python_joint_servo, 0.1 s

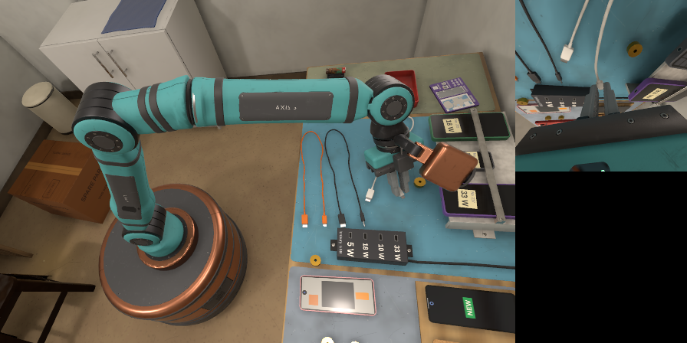R joints 3 20 83 -28 69 82, 885 -139 893, 13 -44 -89, 97 25 2, 11. Camera 690 -445 1568, -17 52 -84, 97 -7 -24
arm.servo_j([0.051, 0.356, 1.454, -0.487, 1.202, 1.424])
arm.gripper.move(0.011)

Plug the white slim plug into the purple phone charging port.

arm.servo_j([0.105, 0.274, 1.574, -0.347, 0.885, 0.952])
arm.gripper.move(0.000)
